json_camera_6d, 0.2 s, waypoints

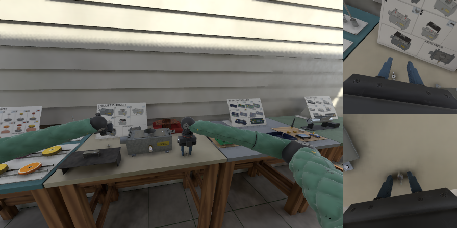R 99 260 756, 0 95 31, 98 -6 19, 40. L -467 129 826, -28 36 89, 94 -11 33, 40. Base. Camera 493, 0 -95 -31
{"right": {"position": [0.099, 0.260, 0.756], "rotation": [-0.194, -0.303, 0.933, 0.981, -0.056, 0.185], "gripper": 0.040}, "left": {"position": [-0.467, 0.129, 0.826], "rotation": [-0.215, -0.926, 0.311, 0.937, -0.105, 0.334], "gripper": 0.040}, "base": [0.000, 0.000, 0.000]}

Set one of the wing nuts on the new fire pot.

{"right": {"position": [0.099, 0.259, 0.756], "rotation": [-0.194, -0.302, 0.933, 0.981, -0.056, 0.185], "gripper": 0.000}, "left": {"position": [-0.466, 0.129, 0.826], "rotation": [-0.215, -0.926, 0.311, 0.937, -0.106, 0.333], "gripper": 0.040}, "base": [0.000, 0.000, 0.000]}
